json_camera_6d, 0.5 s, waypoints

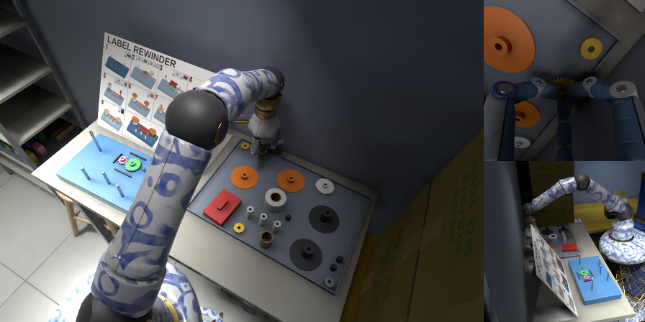R 59 -39 929, -3 61 79, 49 -68 54, 10, tips 0 -13 131, 12 6 132, -11 6 132. Camera 756, 4 -61 -79
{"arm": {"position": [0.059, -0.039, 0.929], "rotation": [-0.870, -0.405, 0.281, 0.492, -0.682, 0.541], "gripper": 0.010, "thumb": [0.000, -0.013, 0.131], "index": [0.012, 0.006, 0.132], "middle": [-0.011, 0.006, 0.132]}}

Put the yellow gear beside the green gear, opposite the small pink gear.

{"arm": {"position": [0.008, -0.072, 0.833], "rotation": [-0.945, -0.278, 0.172, 0.325, -0.743, 0.584], "gripper": 0.000, "thumb": [0.000, -0.002, 0.123], "index": [-0.003, -0.002, 0.119], "middle": [0.004, -0.002, 0.119]}}
